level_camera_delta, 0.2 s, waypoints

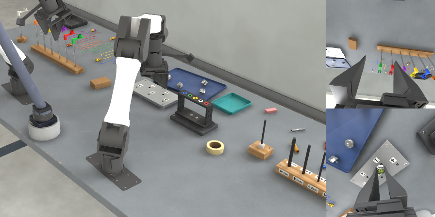R 29 826 1572, 0 100 3, 16 3 -99, 19. L -407 696 1705, 25 95 20, -64 1 77, 75. Camera 885, 1 51 86, 100 -3 0

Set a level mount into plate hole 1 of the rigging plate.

R500499500501501500496 L501501500500499500500
